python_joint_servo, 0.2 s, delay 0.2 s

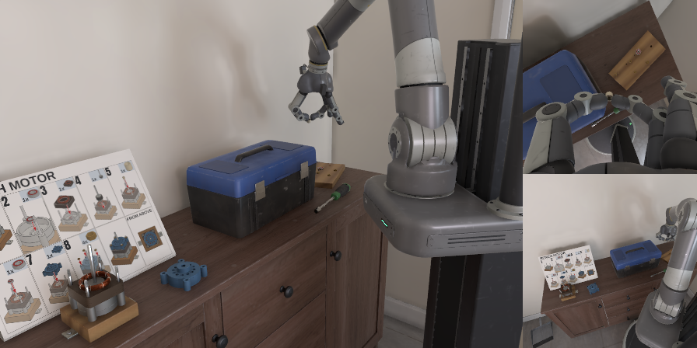R joints 89 13 16 107 -18 48 82, 204 -556 256, 8 -32 -94, -97 -26 0, 5, tips 0 -16 158, 30 95 177, 0 12 160, -30 102 174. Torso joints 723. Base. Camera 473 915 555, -7 -95 -31, -100 8 -3
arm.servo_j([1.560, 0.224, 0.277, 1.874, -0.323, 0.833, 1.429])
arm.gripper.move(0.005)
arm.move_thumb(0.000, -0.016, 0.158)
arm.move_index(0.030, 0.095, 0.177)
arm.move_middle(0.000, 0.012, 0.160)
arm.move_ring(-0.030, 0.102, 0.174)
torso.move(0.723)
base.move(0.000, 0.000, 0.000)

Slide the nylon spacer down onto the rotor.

arm.servo_j([1.489, -0.025, 0.329, 2.157, -0.130, 0.579, 1.496])
arm.gripper.move(0.000)
arm.move_thumb(0.000, -0.012, 0.156)
arm.move_index(0.030, 0.094, 0.177)
arm.move_middle(0.000, 0.004, 0.156)
arm.move_ring(-0.030, 0.107, 0.171)
